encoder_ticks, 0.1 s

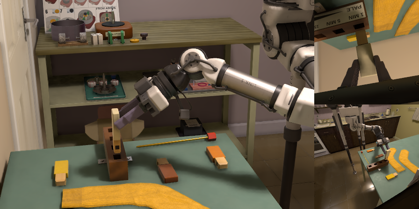R joints -97 74 84 134 131 61 -40, 722 176 991, 82 0 -57, 0 100 0, 34. Torso joints 642. Base. Camera 808 1263 1445, -15 -92 -36, -99 17 -2
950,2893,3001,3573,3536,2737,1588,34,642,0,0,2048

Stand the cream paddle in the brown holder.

948,2884,3015,3577,3558,2737,1587,24,642,0,0,2048
